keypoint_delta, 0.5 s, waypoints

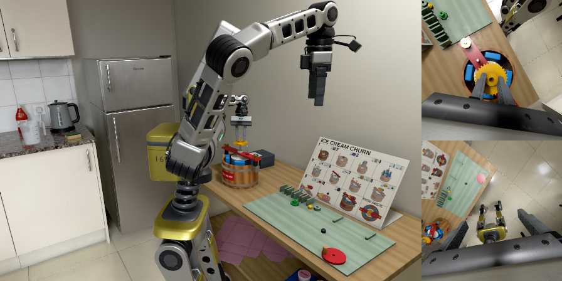R 283 137 804, 0 100 0, -18 0 -98, 110. L 147 467 1494, -7 93 -37, -98 0 18, 25. Base. Camera 712, -1 30 95, 100 2 0

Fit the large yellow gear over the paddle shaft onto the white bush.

L500507501524499496475499505 B500500500
